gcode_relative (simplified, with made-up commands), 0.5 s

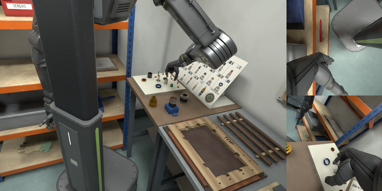R 364 -238 921, 6 1 -100, 19 98 2, 25, tips 13 12 105, 12 63 106, 5 36 62, -8 34 55, -18 33 50. L -111 273 625, -81 -5 -58, -56 -18 81, 81, tips 13 10 103, 18 -89 104, 3 -90 105, -11 -90 102, -24 -88 86. Base. Camera -521 -512 1375, 75 37 -55, 49 -87 9

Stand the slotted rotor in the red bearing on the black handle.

T1 G91 G1 X69.0 Y39.9 Z-27.3 A-0.2 B2.8 C-12.9 S19.8
T1 M100 (thumb) 0.0 1.8 -0.5
T1 M100 (index) 0.5 -2.6 -0.8
T1 M100 (middle) -1.0 0.0 -0.1
T1 M100 (ring) -1.0 0.0 0.0
T2 G91 G1 X0.3 Y0.2 Z0.0
